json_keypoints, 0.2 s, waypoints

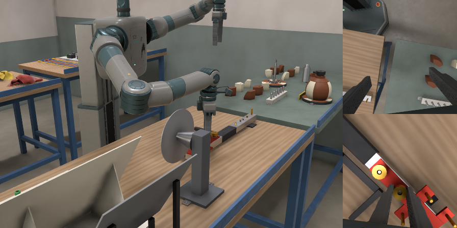R 542 -268 62, 0 0 -100, 33 -94 0, 29. L 447 376 370, 0 0 -100, 0 100 0, 128. Base. Camera 830 -1605 648, -30 89 -33, 95 31 -1
{"right": {"points": [542.8, -268.2, 181.7, 534.4, -245.3, 61.8, 550.4, -291.1, 61.7]}, "left": {"points": [447.1, 376.4, 490.0, 446.9, 450.4, 370.0, 446.9, 302.4, 370.0]}, "base": [0.0, 0.0, 0.000]}

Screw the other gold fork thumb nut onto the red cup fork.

{"right": {"points": [541.8, -267.5, 182.2, 544.3, -258.4, 62.1, 539.6, -277.8, 62.2]}, "left": {"points": [446.7, 376.4, 490.1, 446.4, 450.4, 370.1, 446.5, 302.4, 370.1]}, "base": [0.0, -0.2, 0.000]}
